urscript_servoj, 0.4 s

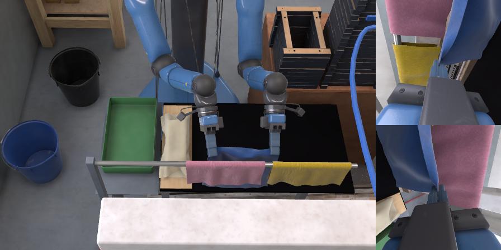R joints -33 31 99 -20 -76 -72, 672 76 265, 83 13 -54, 54 8 84, 6. L joints 9 21 117 8 -81 -97, 667 280 269, 84 0 -54, -54 0 -84, 2. Torso joints 480. Base. Camera 1361 -18 1542, -53 1 -85, 0 100 1
servoj([-0.5710, 0.5359, 1.7341, -0.3525, -1.3306, -1.2486]) # right
rq_move(238) # right
servoj([0.1632, 0.3657, 2.0437, 0.1426, -1.4154, -1.6855]) # left
rq_move(248) # left
set_torso([0.480])
set_base([0.000, 0.000, 0.0000])

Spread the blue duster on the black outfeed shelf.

servoj([-0.6072, 0.5129, 1.7086, -0.4396, -1.3539, -1.1394]) # right
rq_move(239) # right
servoj([0.1569, 0.3171, 2.0579, 0.1079, -1.4095, -1.6624]) # left
rq_move(255) # left
